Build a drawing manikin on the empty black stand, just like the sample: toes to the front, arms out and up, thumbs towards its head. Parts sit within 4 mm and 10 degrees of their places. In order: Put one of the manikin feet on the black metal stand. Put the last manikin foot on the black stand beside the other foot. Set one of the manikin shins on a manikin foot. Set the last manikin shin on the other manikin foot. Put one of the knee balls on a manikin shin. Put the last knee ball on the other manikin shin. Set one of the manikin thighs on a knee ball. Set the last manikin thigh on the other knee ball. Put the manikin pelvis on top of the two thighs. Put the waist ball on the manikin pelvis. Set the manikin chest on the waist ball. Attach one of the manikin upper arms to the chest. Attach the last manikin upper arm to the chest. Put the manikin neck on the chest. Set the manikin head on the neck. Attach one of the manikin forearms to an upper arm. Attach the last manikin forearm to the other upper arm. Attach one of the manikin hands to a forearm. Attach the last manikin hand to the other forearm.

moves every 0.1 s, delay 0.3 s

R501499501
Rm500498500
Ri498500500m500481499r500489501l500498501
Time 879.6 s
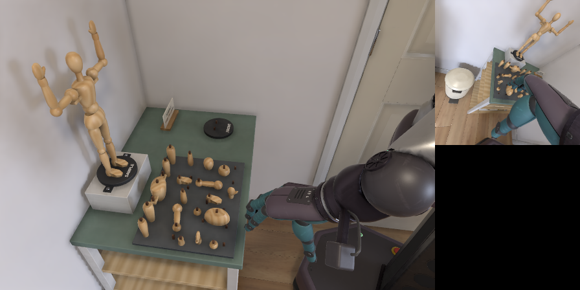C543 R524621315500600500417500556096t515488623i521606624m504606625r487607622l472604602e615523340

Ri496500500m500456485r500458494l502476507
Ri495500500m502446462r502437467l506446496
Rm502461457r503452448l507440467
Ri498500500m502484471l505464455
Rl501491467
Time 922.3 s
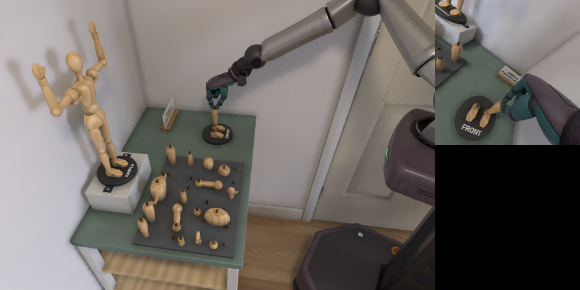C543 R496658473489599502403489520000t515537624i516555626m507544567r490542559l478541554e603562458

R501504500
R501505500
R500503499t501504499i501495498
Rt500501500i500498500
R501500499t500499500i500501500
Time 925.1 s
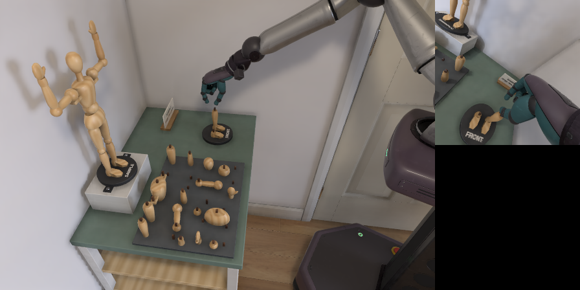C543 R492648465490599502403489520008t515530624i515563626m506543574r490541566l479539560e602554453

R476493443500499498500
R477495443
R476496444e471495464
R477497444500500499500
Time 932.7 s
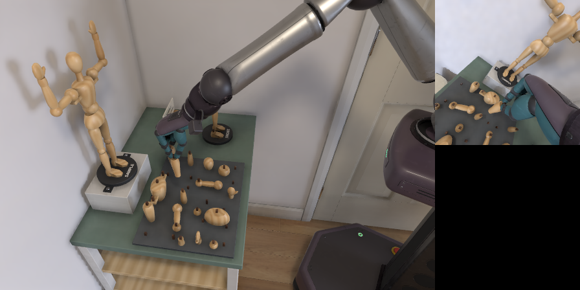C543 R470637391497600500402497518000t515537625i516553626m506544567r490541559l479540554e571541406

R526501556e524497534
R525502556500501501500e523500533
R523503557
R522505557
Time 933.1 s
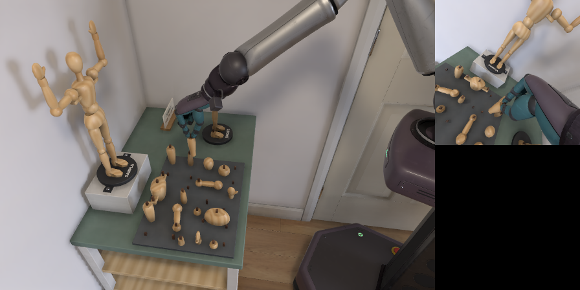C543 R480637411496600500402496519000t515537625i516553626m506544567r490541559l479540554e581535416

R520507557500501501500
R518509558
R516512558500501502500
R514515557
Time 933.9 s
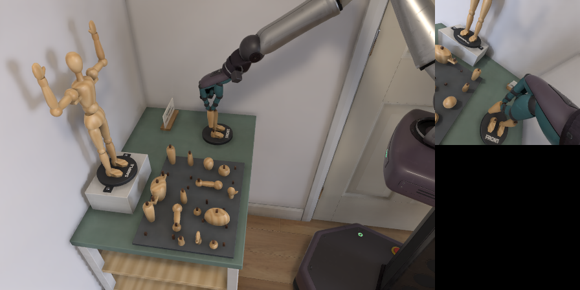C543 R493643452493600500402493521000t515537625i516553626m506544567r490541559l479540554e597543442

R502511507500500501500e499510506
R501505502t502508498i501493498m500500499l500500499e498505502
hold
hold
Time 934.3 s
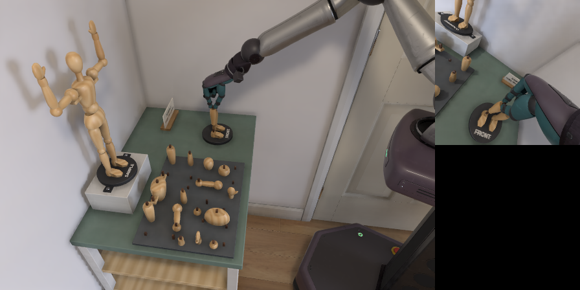C543 R494651463493600500403493521000t515537625i516553626m506544567r490541559l479540554e600553451

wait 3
R500500499
hold
hold
R501499499
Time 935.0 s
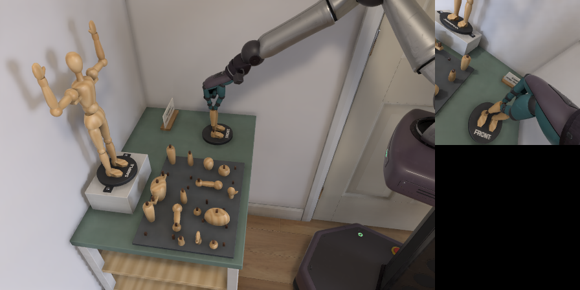C543 R494651463492600500403492521000t515537625i516553626m506544566r490541559l478540553e600554452

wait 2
R501503499
R501507500500500499500
R501510500
R501510500
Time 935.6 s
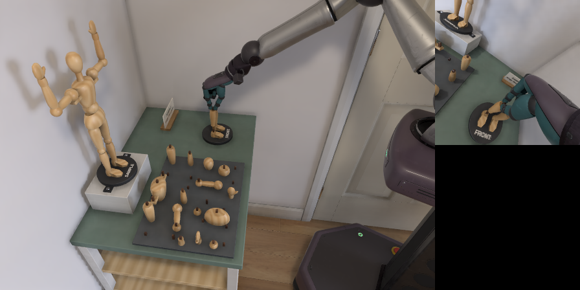C543 R494651463492600500403492521000t515537625i516553626m506544566r490541559l478540553e600554452

R501509499
R501507499
R501506499
R501505500
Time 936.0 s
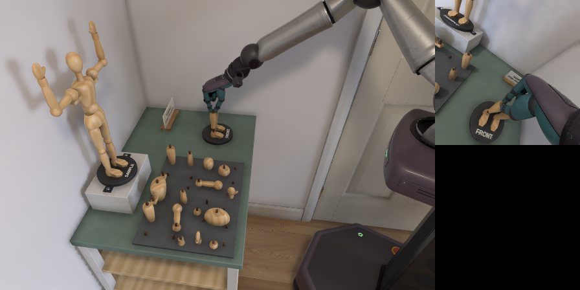C543 R494655463493600500403493521000t515537625i516553626m506544566r490541559l478540553e598555452

hold
hold
hold
R501502499
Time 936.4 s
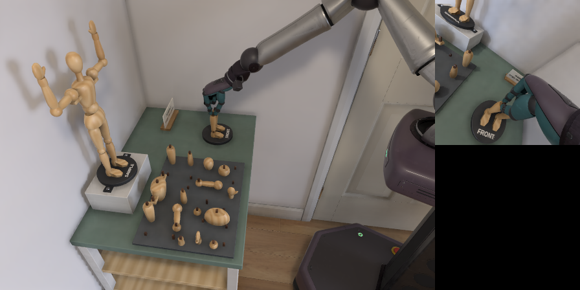C543 R494657463493600500403493521000t515537625i516553626m506544566r490541559l478540553e597556452

R501504499
R501505499501499500500
R500504500t501506498i501495498
R501502500500499500500t500502500i500498500
Rt500499500i500501500
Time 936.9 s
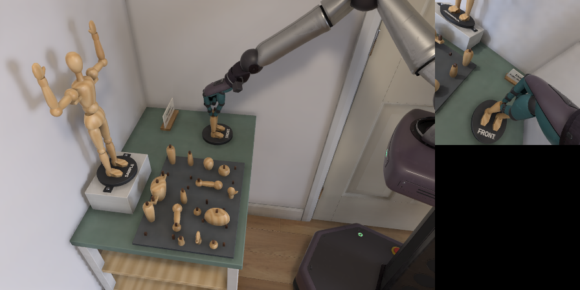C543 R494659463493600500403493521000t515537625i516553626m506544566r490541559l478540553e597556451

Rt500498500i499504501
Rt500496499i499507500
Rt500492499i498517500m500499504r500500502l500499502
Rt500494499i499510499m500500502l501498503
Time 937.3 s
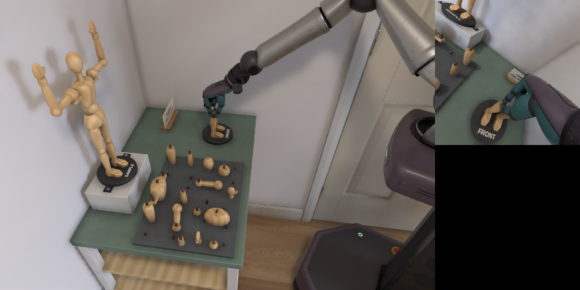C543 R494660463493600500402493520000t515535625i516553626m506544566r490541559l478540553e596557452

Rt500499500i500504499m500500502l501498503
Rt500503500m500500502r500500502l501499503
Ri500498500m500500502r500500502
Rm500500502r500500502
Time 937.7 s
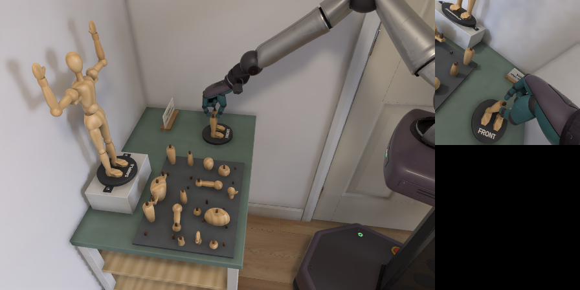C543 R494660463493600500402494520011t515528624i515565626m506544569r490541560l478539555e597558452

Rm500500502r500500502l500500501
Rm500500502r500500502
Rm500500502r500500502l500501501
Rm500500502
R500495499r500499501
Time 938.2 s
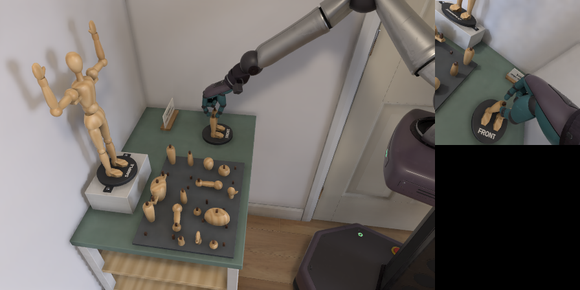C543 R494660463493600500402493520008t515531624i515563626m506544572r490541564l478538558e597558452

R500491499l501500501
R501486500
R501483498
R500481489500503500500
R498482477500507500500
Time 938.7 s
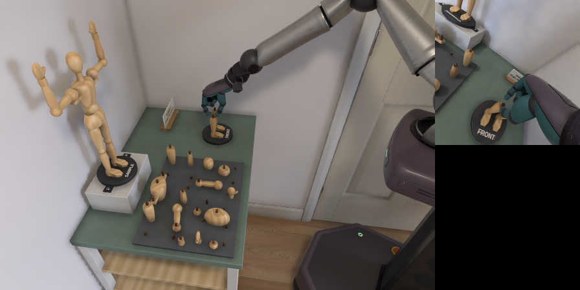C543 R494658463493600500402493520008t515531624i515563625m506544574r490540566l479539560e597557452

R496487467500513499500
R495492461500517499500e455458420
R495495459500520499500e452467409
R495496460500520499500
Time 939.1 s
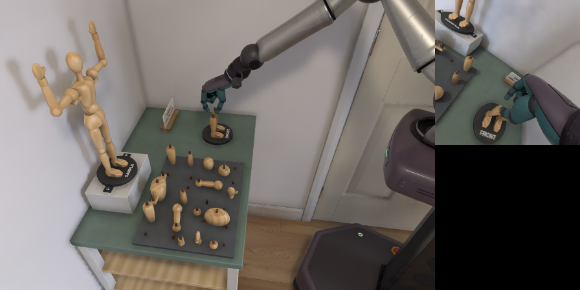C543 R494652458493600500404494525007t515531624i515563625m506544574r490540566l479539560e596550447

R495497459500521499500
R494499457500522499500
R494501455501523499500
R494503454501523499500
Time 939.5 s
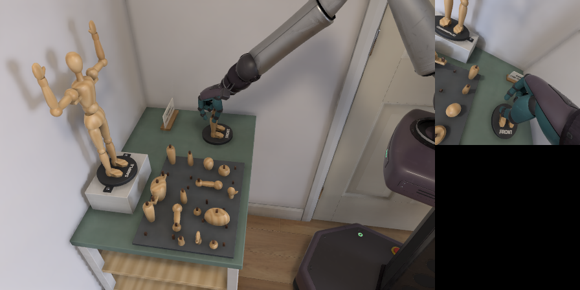C543 R492651443495600501412495548007t515531624i515563625m506544574r490540566l479539560e580537417

R495504453500523499500
R495506453500523499500
R495507454500523499500
R495508454499523499500
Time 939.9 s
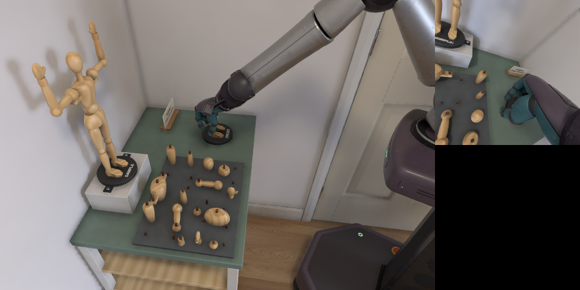C543 R489651427497600502429496570007t515531624i515563625m506544574r490540566l479539560e572537390

R495508454499523499500
R495509454499523499500
R495511455499523499500
R495512455499523499500
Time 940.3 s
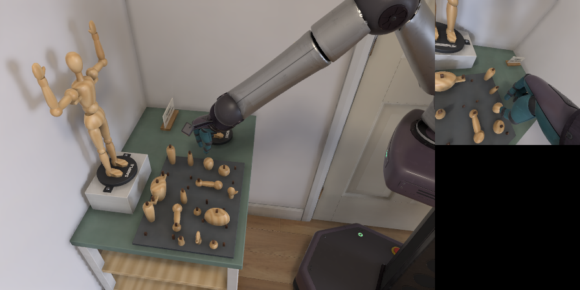C543 R487654410498600502452497588007t515531624i515563625m506544574r490540566l479539560e568541376

R495514456499523499500
R495516456499523500500
R496519460499522500500
R496521465499520500500
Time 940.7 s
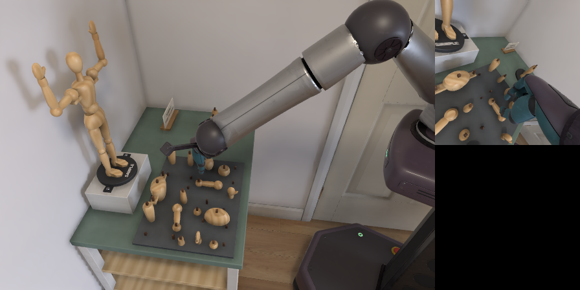C543 R485658394499600502480498598007t515531624i515563625m506544574r490540566l479539560e564550367

R497522473499516500500
R499521482499510500500
R500517490499505500500
hold
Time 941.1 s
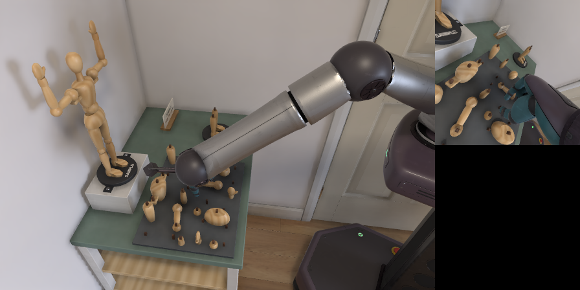C543 R483665379500600501507499600007t515531624i515563625m506544574r490540566l479539560e559564360

R501503499
hold
R501499500500500500500
hold
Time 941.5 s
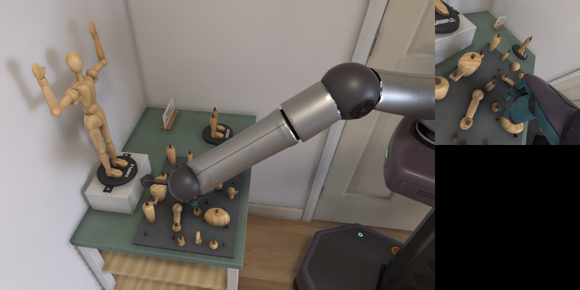C543 R482671376500600500514500599007t515531624i515563625m506544574r490540566l479539560e556572358

hold
R502505501
R502511501
R502516501
R501516501
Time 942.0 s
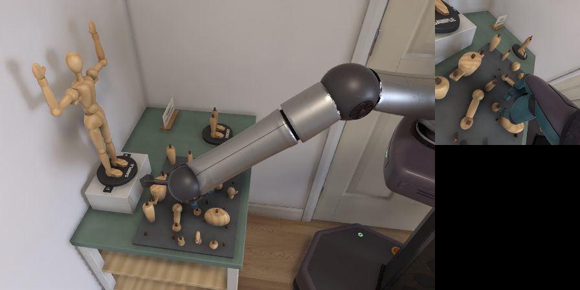C543 R482671376500600500514500599007t515531624i515563625m506544574r490540566l479539560e556573358

R501514501
R501509500
R501505500
hold
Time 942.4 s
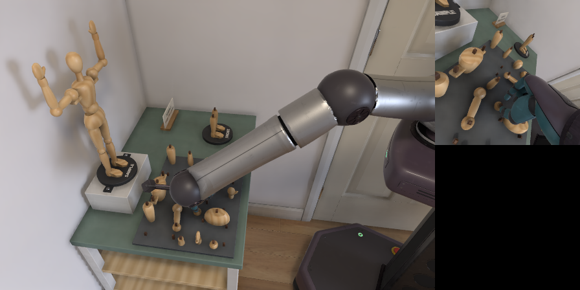C543 R482676376500600500514500599007t515531624i515563625m506544574r490540566l479539560e555576358

hold
Rt500505500i500495500
hold
Rt500505500i501494500
